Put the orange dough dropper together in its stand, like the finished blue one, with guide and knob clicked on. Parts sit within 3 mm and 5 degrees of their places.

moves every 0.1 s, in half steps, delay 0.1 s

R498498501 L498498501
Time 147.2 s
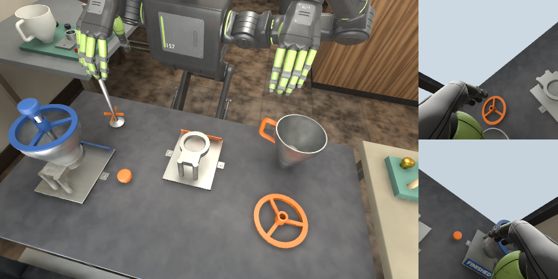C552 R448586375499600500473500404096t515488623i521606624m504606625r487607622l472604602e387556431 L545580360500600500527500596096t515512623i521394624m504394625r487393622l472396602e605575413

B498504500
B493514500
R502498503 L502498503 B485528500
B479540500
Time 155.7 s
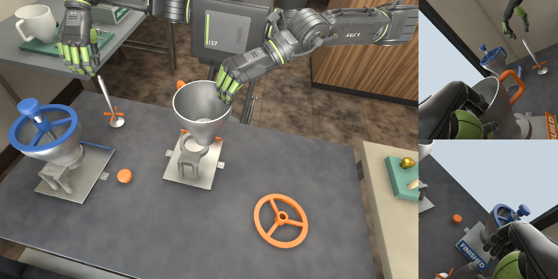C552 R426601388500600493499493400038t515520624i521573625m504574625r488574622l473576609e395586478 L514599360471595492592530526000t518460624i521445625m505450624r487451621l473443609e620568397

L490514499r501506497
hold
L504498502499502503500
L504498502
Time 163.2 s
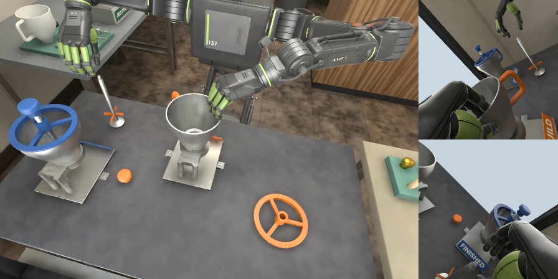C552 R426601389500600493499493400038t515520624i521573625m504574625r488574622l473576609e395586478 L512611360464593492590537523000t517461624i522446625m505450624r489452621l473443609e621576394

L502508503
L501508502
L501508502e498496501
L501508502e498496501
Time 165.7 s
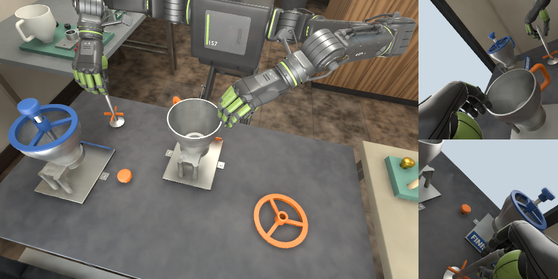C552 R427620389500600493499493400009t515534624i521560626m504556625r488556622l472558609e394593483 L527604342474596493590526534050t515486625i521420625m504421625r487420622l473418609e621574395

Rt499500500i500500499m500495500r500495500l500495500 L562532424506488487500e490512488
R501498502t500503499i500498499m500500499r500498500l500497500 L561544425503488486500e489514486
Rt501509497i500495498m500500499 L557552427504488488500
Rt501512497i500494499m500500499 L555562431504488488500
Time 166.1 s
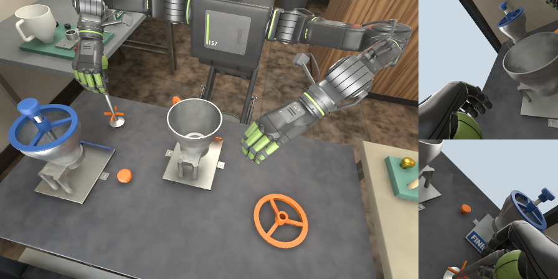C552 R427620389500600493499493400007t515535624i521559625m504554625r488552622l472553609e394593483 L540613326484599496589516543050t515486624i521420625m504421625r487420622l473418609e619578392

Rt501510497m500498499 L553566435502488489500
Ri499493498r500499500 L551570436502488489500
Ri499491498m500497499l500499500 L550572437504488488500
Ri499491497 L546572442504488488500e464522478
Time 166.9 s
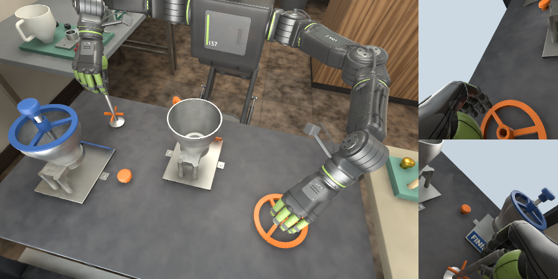C552 R427620389500600493499493400005t515536624i521558626m504553625r488551622l472552609e394593483 L558643304499600501583500556050t515486624i521420625m504421625r487420622l473418609e608590384

hold
hold
hold
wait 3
R501496502
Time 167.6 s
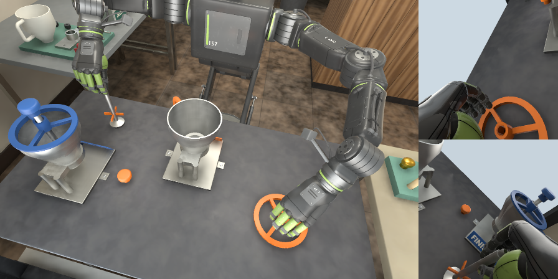C552 R427620389500600493499493400005t515536624i521558626m504553625r488551622l472552609e394593483 L558644304499600501582500557050t515486624i521420625m504421625r487420622l473418609e608590384

hold
hold
R504482502
R507466500
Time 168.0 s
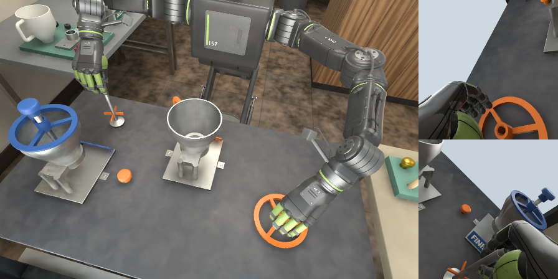C552 R428619389500600493499493400005t515536624i521558626m504553625r488551622l472552609e394593482 L558644304499600501582500557050t515486624i521420625m504421625r487420622l473418609e608590384

R519450492t501511497m500499500
R533438485500498500500e508466461
R551428479t502512496i499492497 L501500502
R559422473501498502500t502513496i499490497m501498499
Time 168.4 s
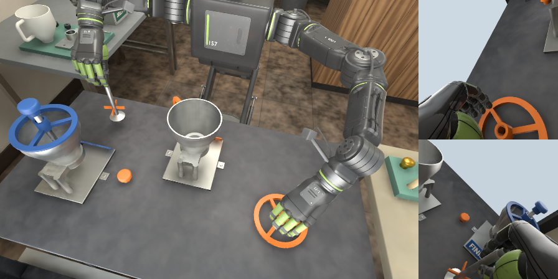C552 R434607386500600493500493400005t515536624i521559626m504553625r488551622l472552609e396587475 L558644304499600501582500557050t515486624i521420625m504421625r487420622l473418609e608590384

R564418470t502514496
R564416470498498501500
R567416471497496499500i499489496
R567420471
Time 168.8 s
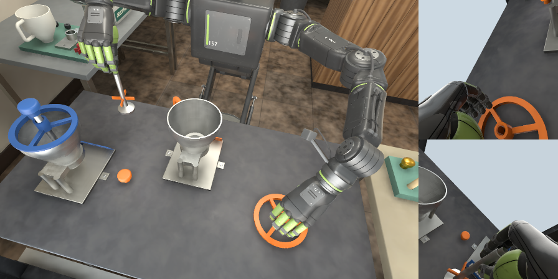C552 R448590379500600493502493400005t515537624i521559626m504554625r488551622l472552609e402576460 L558644304499600501582500557050t515486624i521420625m504421625r487420622l473418609e608590384

R569422470500498500500
R570426469
R574430466500498500500e563444447
R577432464498498501500e570444450
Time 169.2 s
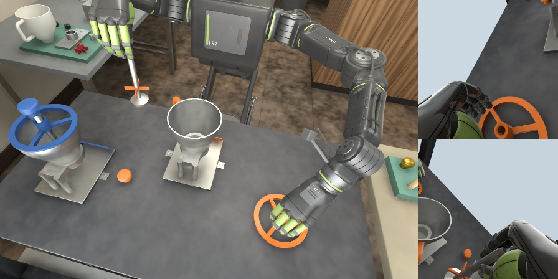C552 R463575371500600494503494400005t515537624i521559626m504554625r488551622l472552609e414564447 L558644304499600501582500557050t515486624i521420625m504421625r487420622l473418609e608590384

R580438462498498501500
R582446461
R584458460499496498500
R580468462
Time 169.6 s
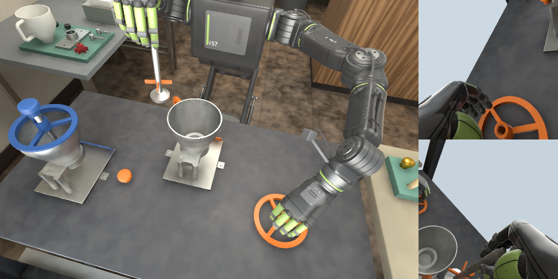C552 R480564362500600494505494400005t515537624i521559626m504554625r488551622l472552609e431555437 L559644304499600501582500557050t515486624i521420625m504421625r487420622l473418609e608590384

R572488468498498501500
R562510471498498501500
R548536478
R534558483497498499500
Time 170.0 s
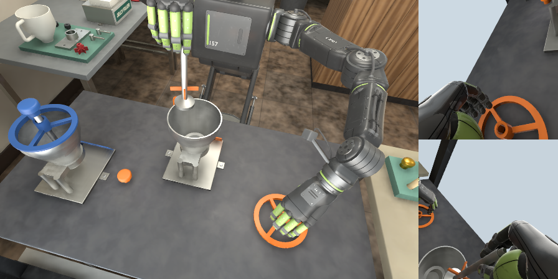C552 R494566355500600494507494400005t515537624i521559626m504554625r488551622l472552609e443554430 L559644304499600501582500557050t515486624i521420625m504421625r487420622l473418609e608590384

R521578489
R511590495500498500500
R504586499
R501574502
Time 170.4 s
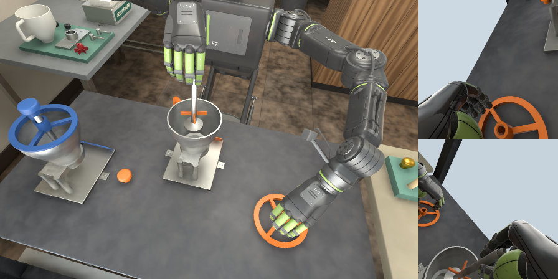C552 R498584353500600493508493401005t515537624i521559626m504554625r488551622l472552609e438562427 L558644304499600501582500557050t515486624i521420625m504421625r487420622l473418609e608590384

R499554503
R501536504
R498518504t503513495
hold
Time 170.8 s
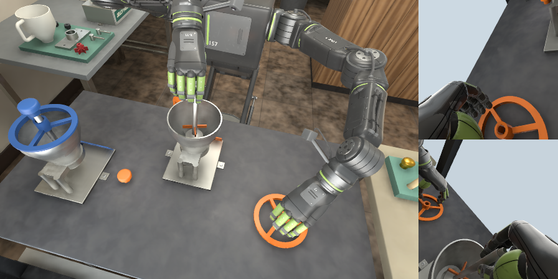C552 R498593353500600493508493401005t515537624i521559626m504554625r488551622l472552609e436566426 L559644304499600501582500557050t515486624i521420625m504421625r487420622l473418609e608590384

hold
hold
hold
hold
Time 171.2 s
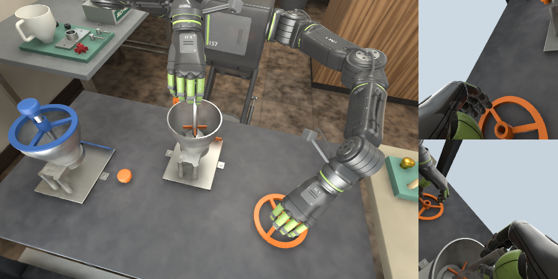C552 R498593353500600493508493401005t516537624i521559626m504553625r488551622l472552609e436566426 L559644304499600501582500557050t515486624i521420625m504421625r487420622l473418609e608590384

R498496504
hold
R498496504
R498496504
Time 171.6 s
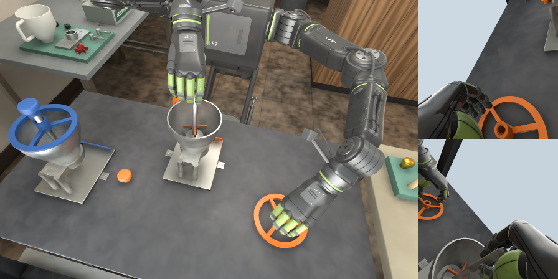C552 R498593353500600493508493401005t516537624i521559626m504553625r488551622l472552609e436566426 L559644304499600501582500557050t515486624i521420625m504421625r487420622l473418609e608590384

hold
hold
R499498503
R498502501
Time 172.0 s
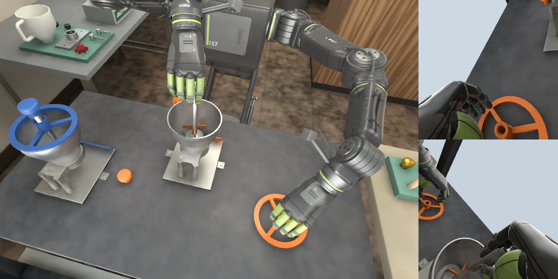C552 R498593353500600493508493401005t516537624i521559626m504553625r488551622l472552609e435566426 L559644304499600501582500557050t515486624i521420625m504421625r487420622l473418609e608590384

R499504498
R499504498
R501504497
R499504498
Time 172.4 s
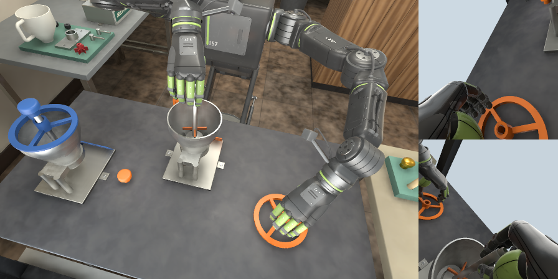C552 R498595353500600493508493401005t516537624i521559626m504553625r488551622l472552609e436566425 L559644304499600501582500557050t515486624i521420625m504421625r487420622l473418609e608590384

R497504499
R498506501
R499508503
R498508504
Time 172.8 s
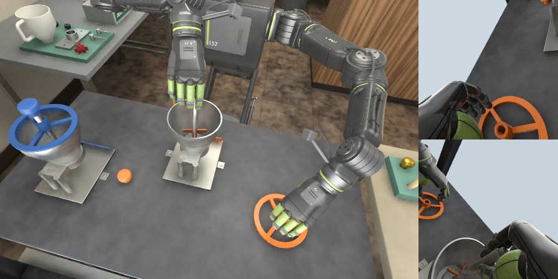C552 R498597352500600493508493401005t516537624i521559626m504553625r488551622l472552609e436567425 L559644304499600501582500557050t515486624i521420625m504421625r487420622l473418609e608590384

R498508504
R499510503
R499510503
R498508504499500498500t501512496i499488496
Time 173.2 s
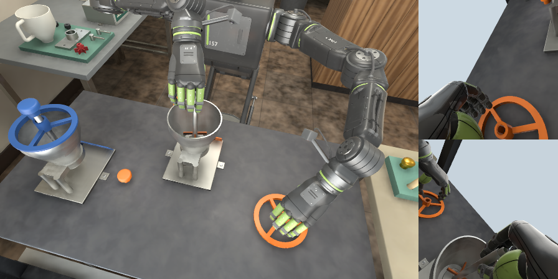C552 R498599352500600493508493401005t516537624i521559626m504553625r488551622l472552609e435568425 L559644304499600501582500557050t515486624i521420625m504421625r487420622l473418609e608590384

R498508504
R498508504
R498508504
R496508505499500498500
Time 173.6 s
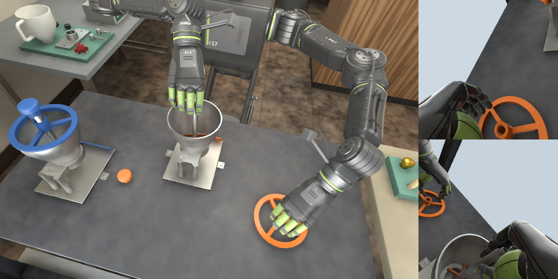C552 R498602352500600493508493401005t515536624i521559626m504553625r488551622l472552609e434570425 L559644304499600501582500557050t515486624i521420625m504421625r487420622l473418609e608590384

R496510505
R498508504497500499500
R499508506
R498508504e497500502
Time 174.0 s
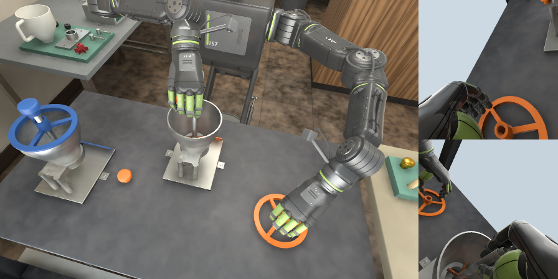C552 R498604353501600491508491401005t515536624i521559626m504553625r488551622l472552609e432571425 L559644304499600501582500557050t515486624i521420625m504421625r487420622l473418609e608590384

R498508504499500498500
R498508504
R498510504
R498508504
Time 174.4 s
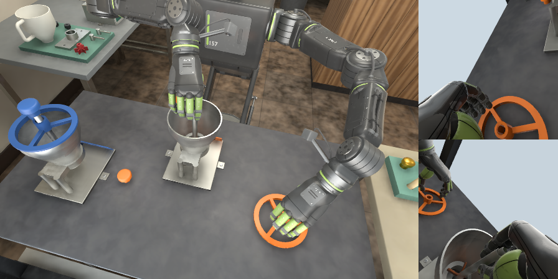C552 R497607353502600491508491401005t515536624i521559626m504553625r488551622l472552609e432571426 L559644304499600501582500557050t515486624i521420625m504421625r487420622l473418609e608590384

R498508504
R498508501
R499496503
hold
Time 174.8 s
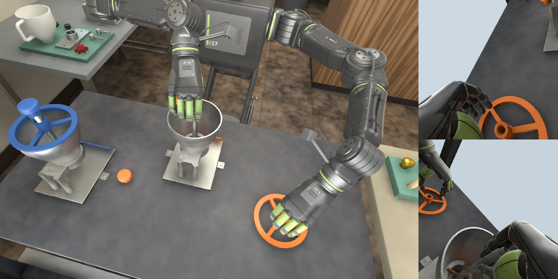C552 R497608353502600491508491401005t515536624i521559626m504553625r488551622l472552609e431572425 L559644304499600501582500557050t515486624i521420625m504421625r487420622l473418609e608590384

hold
Ri500488495m500499500
hold
hold
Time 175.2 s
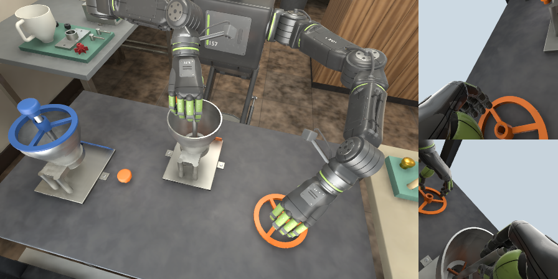C552 R497608353502600491508491401005t515536624i522558626m504554626r488551622l472552609e431572425 L559644304499600501582500557050t515486624i521420625m504421625r487420622l473418609e608590384

R497498502t502511496i499490496 L504514507t500498500i500502500m500502500r500502500l500501500
R497500502t501505499i499496499m500499500 L507532510t500495500i500505500m500504500r500505500l500504500
R498498501t500499500i500501500m500501500 L507542510499500498500
R499494503t500497500i500503500m500503500r500503500l500503500 L502538506t500495500i500504500m500504500r500505500l500504500
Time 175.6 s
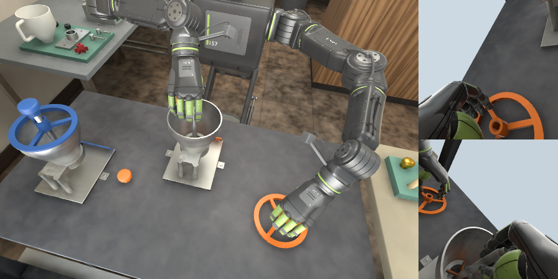C552 R497608353502600491508491401006t515535624i522559626m504554626r488551622l472552609e431572426 L560650305500600500582500557043t515482624i521424625m504425625r487424622l473422609e610592384

R499476503t501496500i500505500m500505500r500505500l500505500 L499524503t500496500i500504500m500504500r500505500l500504500
R498452504t501487500i500512500m500517501r500517500l500515500 Lt500496500i500504500m500504500r500505500l500504500
R496428505t500477500i499522500m500525500r500528500l501523501 L499498503t500496500i500504500m500504500r500505500l500504500
R492416505t500478500i499521500l500528500 Lt500496500i500504500m500504500r500505500l500504500
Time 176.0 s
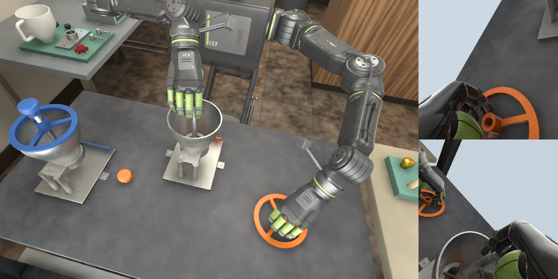C552 R497599353502600491508491401033t516523625i522572626m504570627r487567622l472567610e433568426 L560653305500600500582500557033t515478624i521429625m504429625r487430622l473426609e610594384

R476424511502502499500m500516499l500518500 Lt500496500i500504500m500504500r500505500l500504500
R454448518503504501500r500509499l501508499 Lt500496500i500504500m500504500r500505500l500504500
R432476523506504501500l501504499 Lt500496500i500504500m500504500r500505500l500505500
R418502527506504501500 Lt500496500i500504500m500504500r500505500l499505500
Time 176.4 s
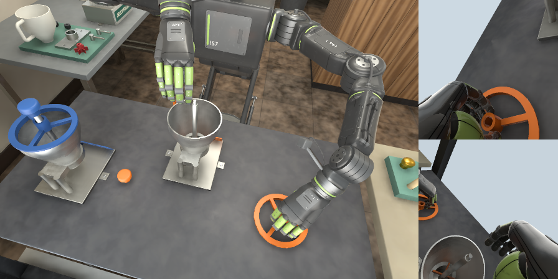C552 R488588356501600493506493400062t515509624i521585626m504585626r487584621l473585609e429565431 L560654305500600500582500557024t515473624i521433625m504434625r487436622l473431609e610594384

R414530530506506501500 Lt500495500i500504500m500504500r500505500l499505500
R416552528506506501500 Lt500501500i500499500m500501500r500505500l500505500
R424568526506504501500 Lt501487496i500506498m500502499r500501500
R430576524504504499500 Lt502474491i499512496m500505498r500499500
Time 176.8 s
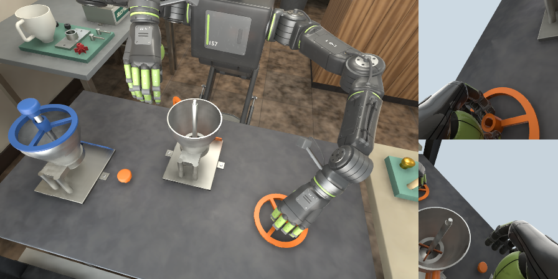C552 R473596361500600496502496400062t515508624i521585626m504586626r487586621l473587609e420569437 L560653305500600500582500557023t515473625i521434625m504436625r487442622l472437609e610594384

R434580524504504499500 Lt504465485i499518494m501509497
R439576520503504501500 Lt503468486m501510496
R452564517e470528531 Li499519493m501512495r500501500l500501500
R467546512503502501500e481518522 Lt503470487i499520493
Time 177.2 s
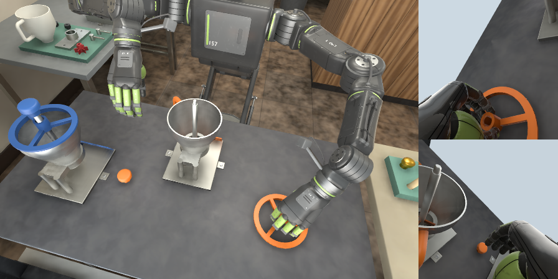C552 R458614366500600499499499400062t515508624i521585626m504586626r487586621l473587609e407580447 L560653305500600500582500557018t516468623i521435625m504435625r487440622l473438609e610594384

R484522508
hold
hold
hold
hold
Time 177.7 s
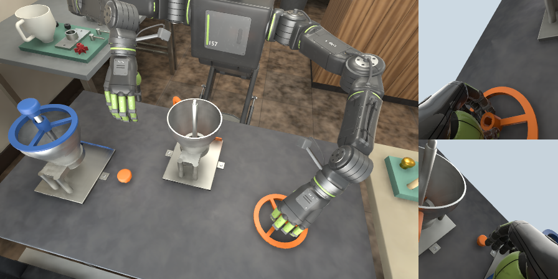C552 R456617366500600500499500400062t515508624i521585626m504586626r487586621l473587609e406582448 L560653305500600500582500557018t516468624i522435625m504435625r487441622l473439609e610594384

hold
hold
L498496504
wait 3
L499478503
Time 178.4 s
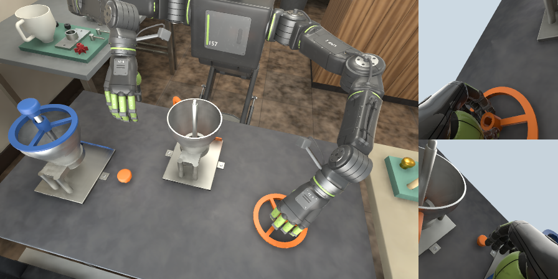C552 R456617366500600500499500400062t515508624i521585626m504586626r487586621l473587609e406582448 L560653305500600500582500557018t516468624i522435625m504435625r487441622l473439609e610594384

L498454504
L491426508e498462504
L482410516500502500500e497452507
L471402526e498452508
